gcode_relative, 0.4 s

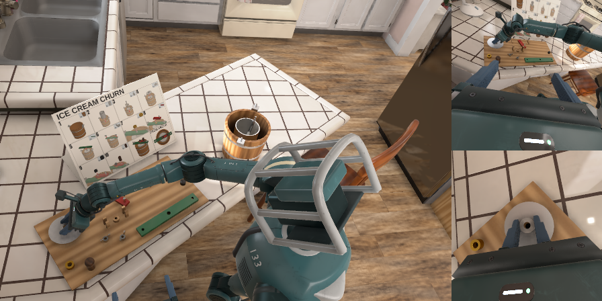R 710 -47 36, 55 25 -79, 41 -91 0, 29. L 357 166 298, 44 -77 -45, -84 -53 9, 110. Base. Camera 227 438 1150, 3 -66 -75, -97 -21 15

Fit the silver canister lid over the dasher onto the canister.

T1 G91 G1 X-15.4 Y-11.8 Z44.5 A0.0 B0.0 C0.0 S0.0
